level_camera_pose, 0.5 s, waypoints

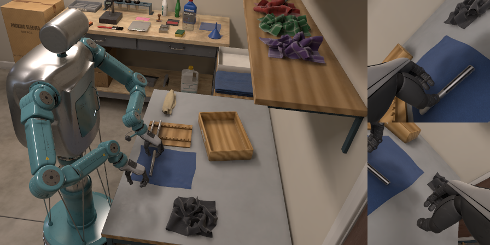R -140 1073 993, 0 100 0, 100 0 -6, 30, tips 15 24 125, 21 69 125, 4 70 126. L -84 1106 1215, 0 100 0, -100 0 8, 21, tips 15 -29 124, 21 -65 125, 4 -65 125. Base. Camera 1960, 4 59 80, 100 -6 0
R465768498500600500600500494030t500500500i500500500m500500500 L479777554500600500400500508021t500500500i500500500m500500500 B500500500

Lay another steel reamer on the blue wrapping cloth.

Ri500499500 L482773603500600500400500508021t500501499
